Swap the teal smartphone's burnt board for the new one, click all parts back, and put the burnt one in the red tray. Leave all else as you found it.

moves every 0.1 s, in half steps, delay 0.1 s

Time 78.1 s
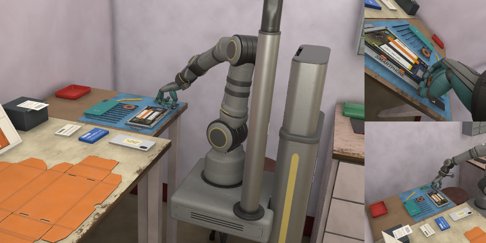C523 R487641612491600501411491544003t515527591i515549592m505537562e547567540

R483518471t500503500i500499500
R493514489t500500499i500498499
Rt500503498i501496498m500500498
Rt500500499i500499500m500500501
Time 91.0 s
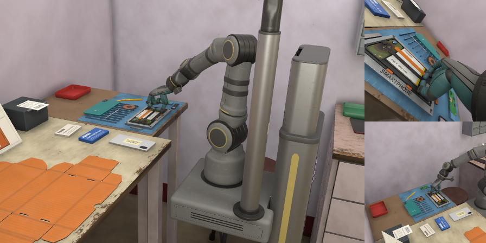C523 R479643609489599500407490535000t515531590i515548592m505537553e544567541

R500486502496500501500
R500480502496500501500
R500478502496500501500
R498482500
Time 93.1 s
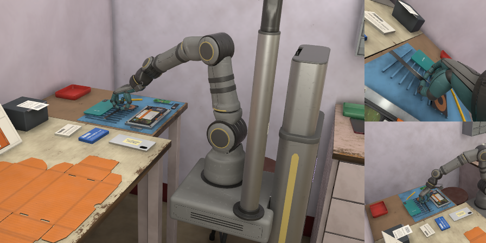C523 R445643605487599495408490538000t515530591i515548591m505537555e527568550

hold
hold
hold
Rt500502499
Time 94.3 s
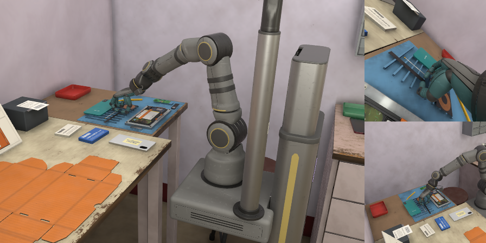C523 R445646605487599495408490538004t515527591i515551591m505537557e526569550

R500498500m500500502
R500494500m500500502
R500484500
R500478502
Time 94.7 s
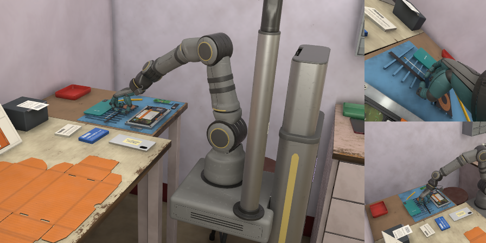C523 R445645605487599495408490538006t515526591i515553592m505537562e526569550

R500480502
hold
hold
hold
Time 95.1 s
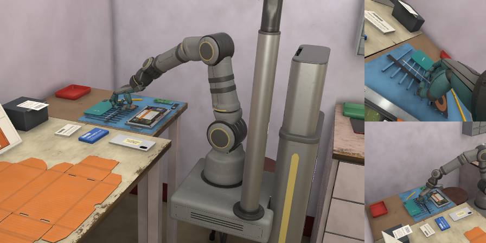C523 R445642606487599496408490538006t515526591i515553592m505537562e527568550

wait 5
R526494505500500498500t500501500i500499500
R556490510501500496500
R587490515503498493500
R605492520502498491500
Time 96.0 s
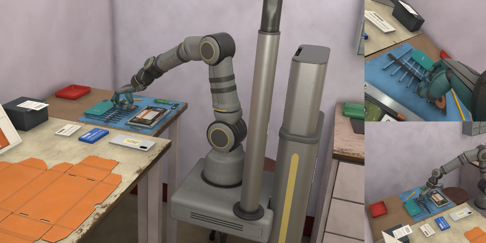C523 R448642606488599495408490538005t515527591i515552592m505537562e529568549

R613496520502496489500
R613498522502496489500
R596508518502498491500
R571516515503498493500
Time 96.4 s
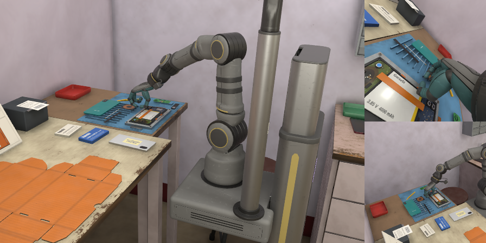C523 R465641609492600497407494536004t515527591i515552592m505537562e537567545

R541520507
R519518504
R507512503500500498500
hold
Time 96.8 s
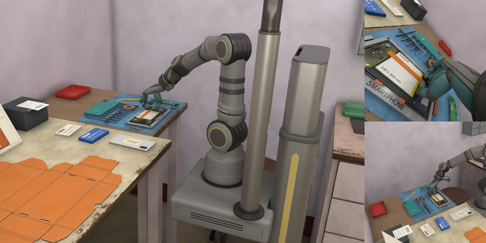C523 R474643611494600498407496535004t515527591i515552592m505537562e539566544

hold
hold
Rt499501500i500497500
Rt500503500i501495500
Rt500503500
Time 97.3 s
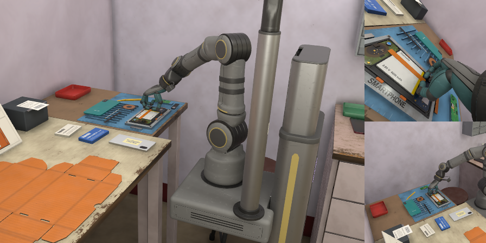C523 R474644611495600498407496535003t515528590i515551592m505537562e539566544

Rt500503500i500499500
Rt500500499i500498498
Rt500502498i500496497m500500498
Ri501496498m500500497
Rt501504498i501496498
Ri501495498m500500497
hold
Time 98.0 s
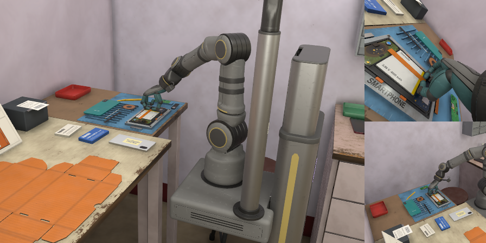C523 R474644611495600498407496535001t515529590i516549591m506537559e539567544

Rm500500497
hold
Rm500500497
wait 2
Rm500501498
R500498500
hold
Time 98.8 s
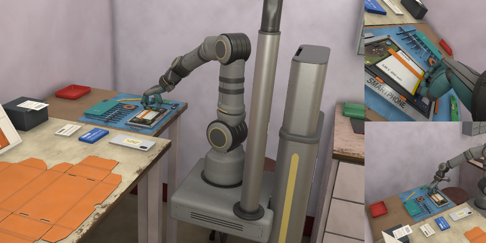C523 R474644611495600498407496535001t515529590i515549591m506537554e539567544

hold
R498498500
R498498500
hold
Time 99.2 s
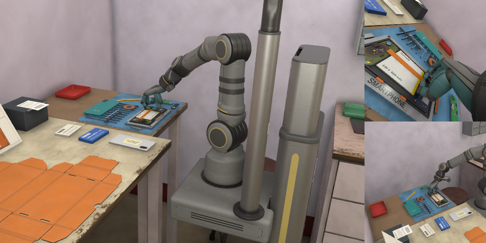C523 R474644611495600498407496535001t515529590i516548591m506538553e539566544

R500496500
hold
R500496502
R498494502498500500500
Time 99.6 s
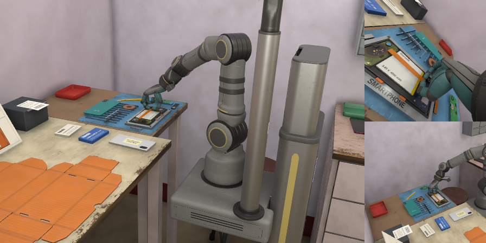C523 R474643611495600498407496535002t515529590i516548592m506538553e539566544

R498490502496500501500
R498486502
R500480500496500501500
R500476500496500501500
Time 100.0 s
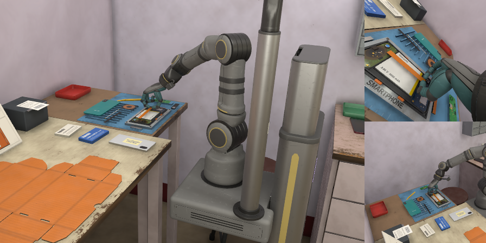C523 R474642611495600496407496535002t515529590i516548592m506538553e539566544

hold
hold
hold
hold
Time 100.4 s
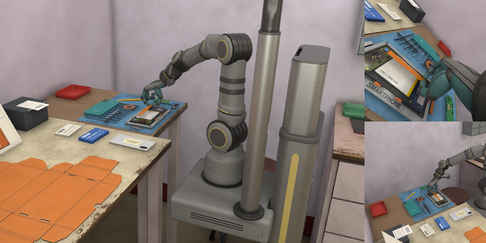C523 R474639611494600495407497536002t515529590i516548592m506538553e540566544

hold
R469494499498500500500t500504498
R438490497i501496499
R405488495t500503499
R388492492498500500500i500497499m500500501
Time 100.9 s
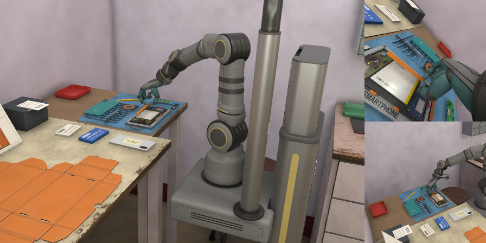C523 R470638610494600494407497536001t515529590i516548592m506538553e539567545

R392502491i500497498
R406516492498500502500
R438532495
R467544497m500500501
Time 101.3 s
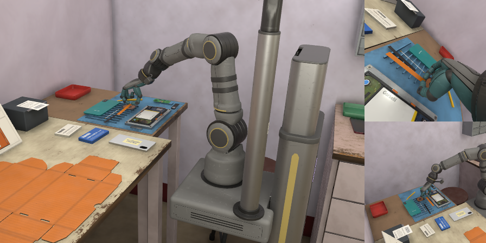C523 R454639609494600493407497536002t515528590i515548592m506538554e530568549

R487542499
R496534501i500498499
hold
hold
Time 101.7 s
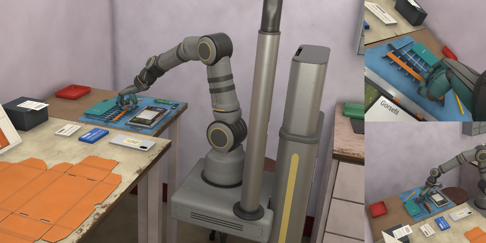C523 R451645609494600493407496536002t515529590i515548592m506538555e527569551

R500502500
hold
R500500500
hold
Rt500502499
Rt500501500i500499500
Rt500499500i500501500
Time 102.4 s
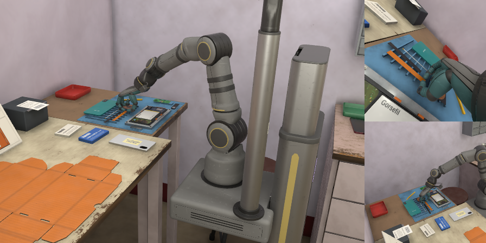C523 R451646609494600493407496536002t515529590i515548592m506538555e526569551

Rt500498500i500502500
Rt500497500i500503500
Ri499504500m500499503
Rm500499504
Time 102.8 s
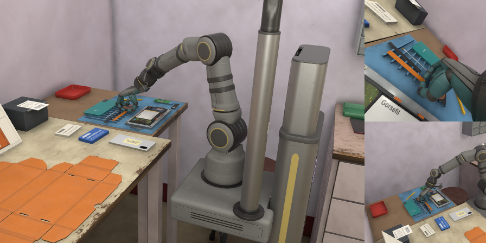C523 R451646609494600493407496536004t515527590i515550592m506538555e526569551

Rm500499505
Rm500500504
R500496500m500500503
R500492500
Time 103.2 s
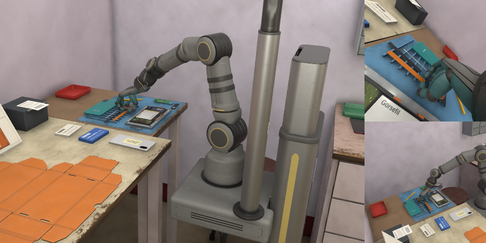C523 R451646609494600493407496536006t515526590i515553592m506536560e526569551

R500484500m500500501
R500478500
hold
R500488502
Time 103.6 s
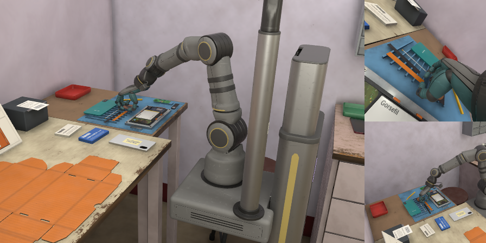C523 R451644609494600493407496536007t515525590i515553592m506536562e527569551

hold
hold
hold
hold
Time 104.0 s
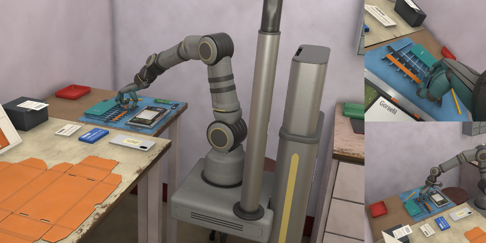C523 R451642609494600493407496536007t515525590i515553592m506536562e527568551

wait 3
R511494477t500501500i500498499
R525490456502498500500t500503499i501496498m500500499
R541490427504498499500t500501500i500499500m500500501
R552492413503498497500t500502499i500498499m500500499
R556496403503498497500t500500501i500501501m500500501
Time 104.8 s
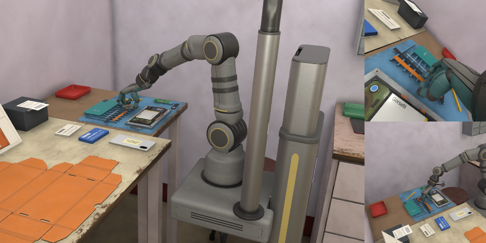C523 R454641604493600494406496535004t515527590i515551591m506536561e532567547

R558498401503498497500
R555500406505498497500
R549502417
R534502443
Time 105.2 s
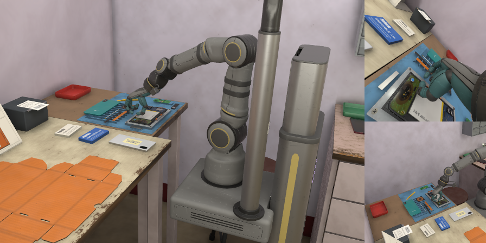C523 R463641589494600497406496534004t515527591i515551592m506536562e547567537

hold
hold
hold
hold
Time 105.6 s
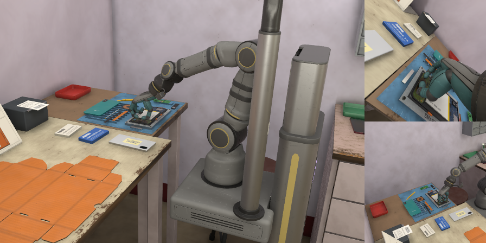C523 R467641582495600498406496534004t515527591i515551592m506536562e553568532

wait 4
R498508500
R500516500
R500520500
R500516500
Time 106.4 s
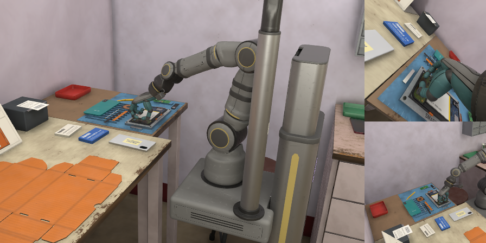C523 R467642582495600498406496534004t515527591i515551592m506536562e553568533

R498510502
hold
hold
hold
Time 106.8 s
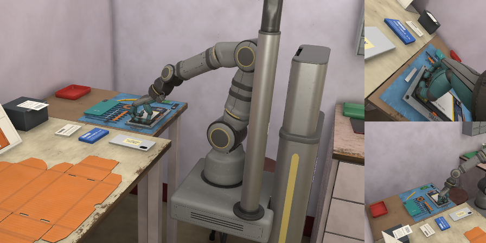C523 R467644582495600498406496534004t515527591i515551592m506536562e553568533

Rt499505500i500495500
hold
Ri501495500
R500502500t500501500
Rt501501498i501498498m500500499
Ri500498498m500500498
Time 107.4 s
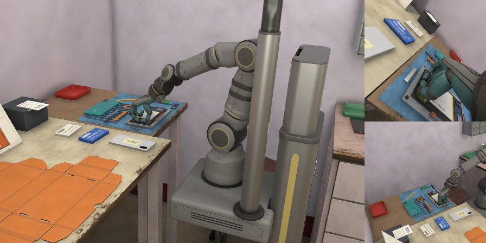C523 R467644582495600498406496534000t514530591i516548592m506536562e553568533

Rt500503498i500497498m500500497
Ri500497499m500500497
Rm500500497
hold
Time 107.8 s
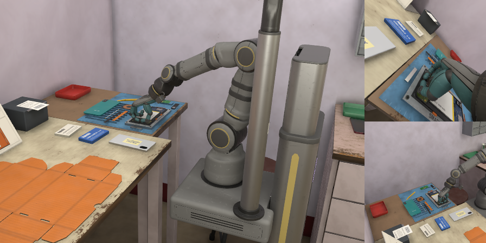C523 R467644581495600498406496534000t514530590i515548591m506536559e553568533

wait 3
R498498500
hold
R500496500
R500494502
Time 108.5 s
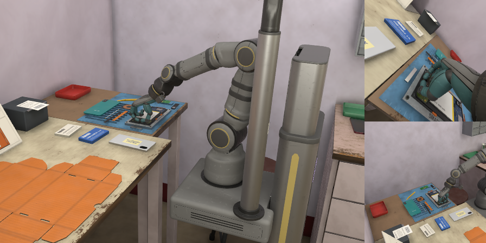C523 R467644581495600498406497534000t514530590i515548592m506536558e553568533

R500490502
R498486502
R498480500
R498476500
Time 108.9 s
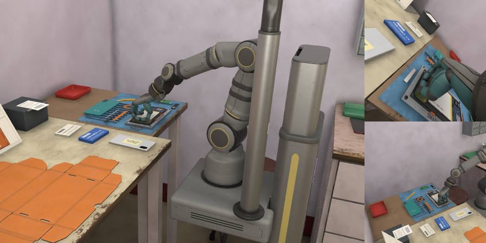C523 R467642582495600498406497534000t514530590i515548592m506536558e553568533

R500480500
hold
hold
hold
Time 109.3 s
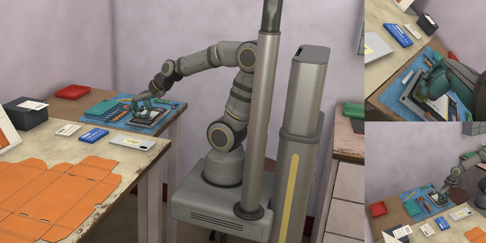C523 R467640581495600498406496534000t514530590i515548592m506536558e554568532

hold
R494496530
R489492562
R486490593
R484494612
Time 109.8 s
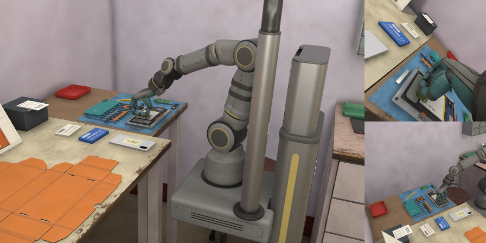C523 R466639586495600497406497534000t514530590i515548592m506536558e552568533

R482496621
R483498625
R483498627
R483498627
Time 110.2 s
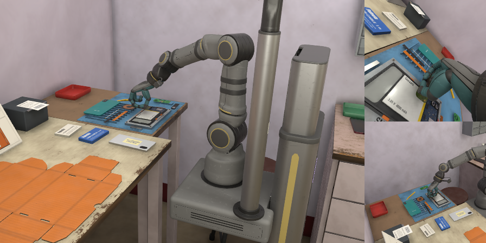C523 R464638604496600497406497534000t514530590i515548592m506536558e541566542

R483500627
R482502621
R484512602
R488526576
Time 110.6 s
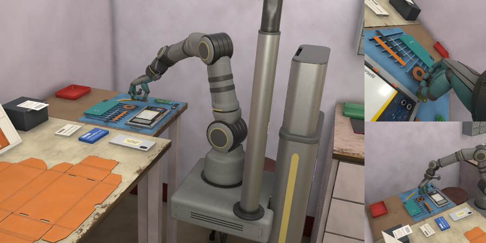C523 R461638623496600497406497534000t514530590i515548592m506536558e527569553

R494540546
R497550523
R498544509t501502499i501496498m500500499
R498532502
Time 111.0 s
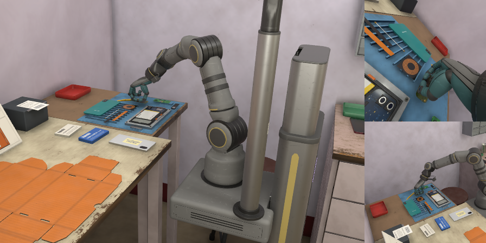C523 R460643631496600497406497534000t514530590i515548592m506536558e521572560

R500518500
hold
hold
hold
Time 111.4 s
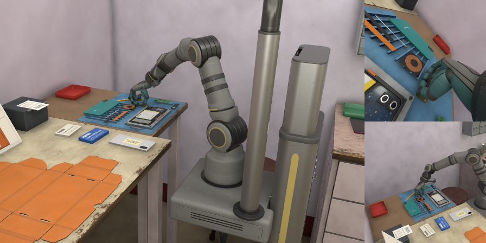C523 R460647631495600498406497534000t515530590i516547592m506536557e520573561

hold
Rt500502499i500498499
Rt500501500i500499500
Rt500499500i500501500
Rt500498500i500502500
Rt500497500i500503500
Rt500498500i499504500m500500502
Rm500500504
Rm500500504
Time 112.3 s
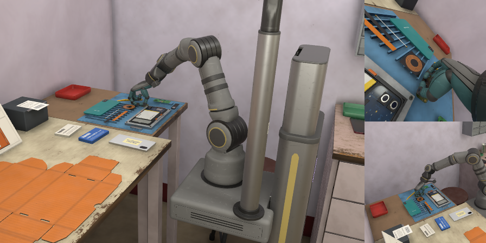C523 R460647631495600498406497534003t515527591i516550592m506536557e520573561

Rm500500503
R500496500
R500490500m499500502
R500482500
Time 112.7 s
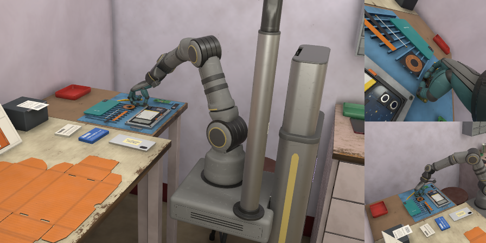C523 R460647631495600498406497534004t515527591i515552592m506536561e520573561

R500478500
hold
R498490500
hold
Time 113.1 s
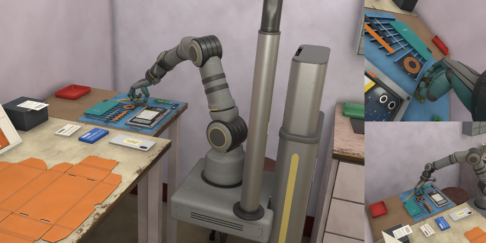C523 R460644631495600498406497534004t515527591i515552592m505536562e520573560

hold
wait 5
R511490504
R527480510
R554478521500502500500
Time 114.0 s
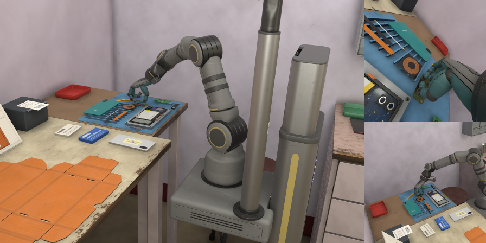C523 R460644631495600498406497534004t515527591i515552592m505536562e520573560

R578484530
R598492536500504500500
R602496537500504500500
R585504530
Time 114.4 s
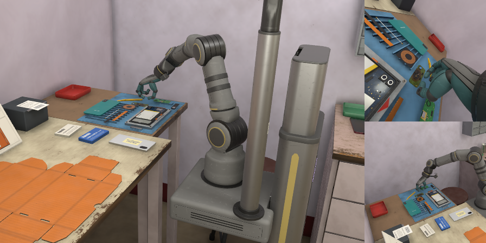C523 R470641635495600498406496535004t515527591i515552592m505536563e524572560

R560512521
R534514513
hold
hold
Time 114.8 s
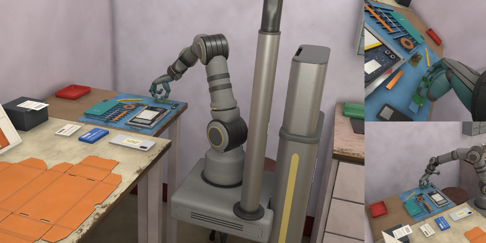C523 R481642639495600498407496536004t515527591i515552592m505536563e526571561

hold
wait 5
R500508500500498500500
R500516500500496500500
R500518500
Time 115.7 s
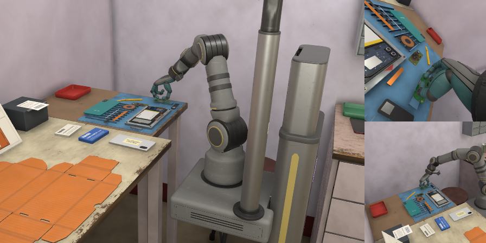C523 R482643639495600498407496536004t515527591i515552592m505536563e526572562

R498516500
hold
hold
hold
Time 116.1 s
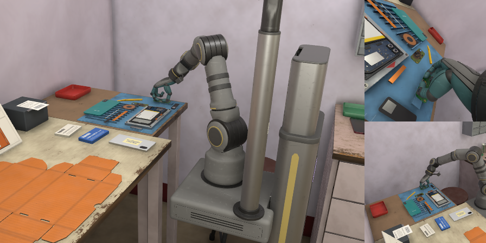C523 R482645639495600498406496534004t515527591i515552592m505536563e525572563

hold
Rt500502500i500497500
R500500502t500505500i501495500
Ri501495500
Ri501495500
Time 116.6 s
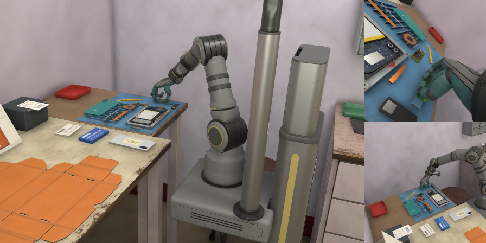C523 R482646639495600498406496534000t515530591i515549592m505536563e525572563

R500500500t500499499i500499499
Rt500501498i500497498m500500498
Ri500498498
Rt500502499i500497499m501500497
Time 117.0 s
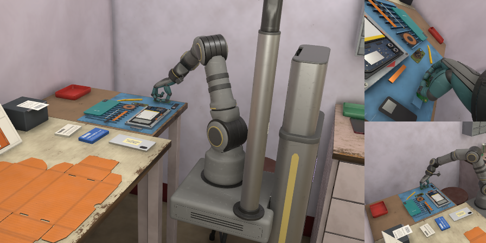C523 R482646639495600498406496534000t515530590i516547591m505536562e525572563

Rm501500497
hold
Rm500500498
hold
hold
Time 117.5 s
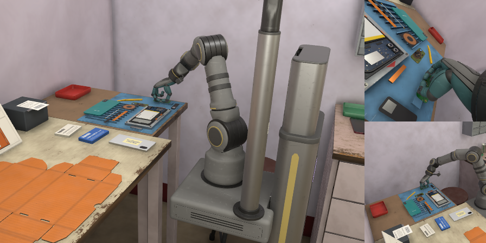C523 R482646639495600498406496534000t514529590i515547592m506536557e525572563

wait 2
R500498500
hold
R498496500
R498494500
R498490500
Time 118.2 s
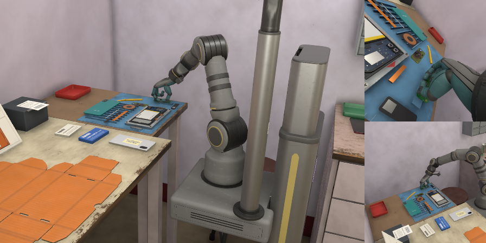C523 R482645639495600498406496534000t514529590i515547592m506536557e525572563

R500486500
R500480500
R500476500
R500480500
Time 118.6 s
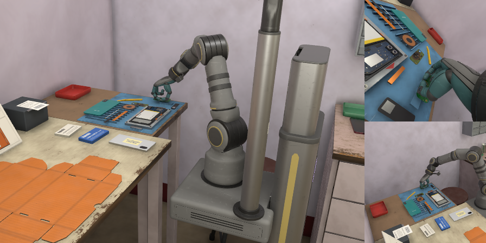C523 R482644639495600498406496534000t514529590i515547592m506536557e526572562

hold
hold
hold
hold
